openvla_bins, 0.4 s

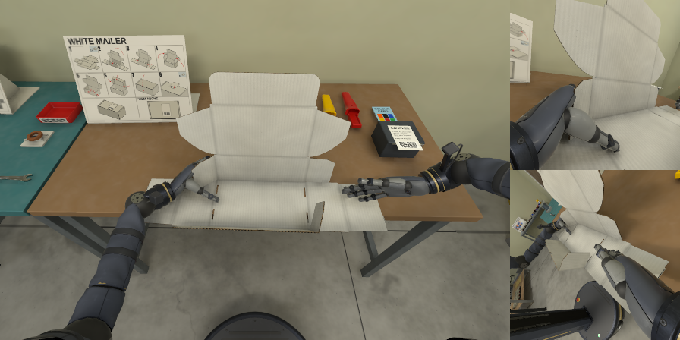R 302 104 587, -63 76 -16, -57 -32 76, 28, tips 55 104 75, 26 140 101, 4 153 102, -17 144 98, -40 121 87. L -117 33 725, 87 22 43, -12 97 -23, 96, tips 28 11 123, 21 -108 123, 4 -106 125, -12 -107 122, -28 -105 102. Base. Head 0 52. Camera 1419, 0 -62 -79

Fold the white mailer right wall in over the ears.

119 80 172 128 145 149 73 128 128 128 128 128 128 128 128 128 128 128 128 128 128 128 128 128 128 128 128 128 255 131 129 128 128 128 128 128 128 128 128 128 128 128 128 128 128 128 128 128 128
